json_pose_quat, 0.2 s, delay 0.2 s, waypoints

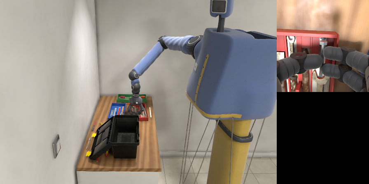R 456 -560 47, 1 1 -100, 100 -8 1, 0, tips 0 -12 158, 15 9 160, -15 9 159. Base. Camera 718 1294 1061, -14 -91 -39, -99 15 1
{"arm": {"position": [0.456, -0.560, 0.047], "rotation": [0.000, -0.733, -0.680, -0.007], "gripper": 0.000, "thumb": [0.000, -0.012, 0.158], "index": [0.015, 0.009, 0.160], "middle": [-0.015, 0.009, 0.159]}, "base": [0.000, 0.000, 0.000]}

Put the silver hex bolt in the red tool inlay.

{"arm": {"position": [0.455, -0.559, 0.042], "rotation": [-0.001, -0.734, -0.679, -0.004], "thumb": [0.000, -0.010, 0.157], "index": [0.015, 0.008, 0.160], "middle": [-0.015, 0.005, 0.156]}, "base": [0.000, 0.000, -0.001]}
